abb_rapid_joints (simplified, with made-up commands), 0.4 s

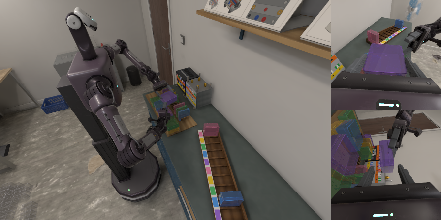R joints 29 58 -87 107 22 26 -46, 412 -30 202, 42 91 0, 0 0 100, 60. L joints 72 68 -113 114 3 16 58, 450 79 227, 32 -87 -37, -94 -35 0, 98. Torso joints 899. Base. Camera 257 -844 943, 13 72 -68, 96 -26 -10
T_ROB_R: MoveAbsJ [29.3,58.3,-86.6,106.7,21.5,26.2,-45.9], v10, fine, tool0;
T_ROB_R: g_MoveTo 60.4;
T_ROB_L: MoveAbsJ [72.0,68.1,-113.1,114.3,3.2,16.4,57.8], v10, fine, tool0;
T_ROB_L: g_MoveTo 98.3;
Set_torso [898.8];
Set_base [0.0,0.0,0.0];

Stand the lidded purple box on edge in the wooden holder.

T_ROB_R: MoveAbsJ [29.5,57.5,-86.5,106.2,21.3,25.8,-45.9], v10, fine, tool0;
T_ROB_L: MoveAbsJ [72.0,68.1,-113.1,114.3,3.2,16.5,57.8], v10, fine, tool0;
T_ROB_L: g_MoveTo 89.0;
